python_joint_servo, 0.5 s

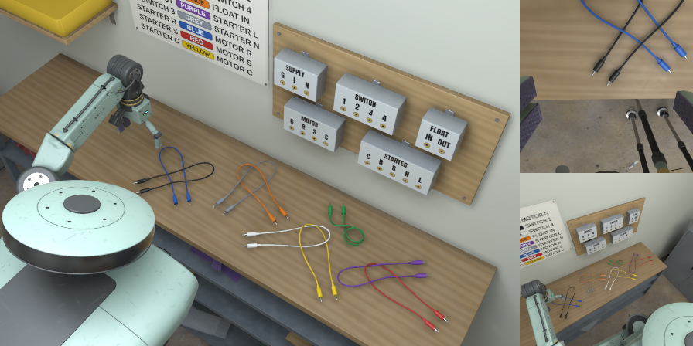R joints -93 111 75 89 -111 -105 -1, 588 362 189, 0 0 -100, 0 -100 0, 120. Torso joints 576. Base. Camera -152 -587 1410, 52 37 -77, 57 -82 -1
arm.servo_j([-1.627, 1.933, 1.302, 1.545, -1.940, -1.831, -0.015])
arm.gripper.move(0.120)
torso.move(0.576)
base.move(0.000, 0.000, 0.000)

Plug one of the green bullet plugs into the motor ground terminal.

arm.servo_j([-1.628, 1.933, 1.302, 1.545, -1.940, -1.831, -0.015])
base.move(0.042, 0.009, 0.016)
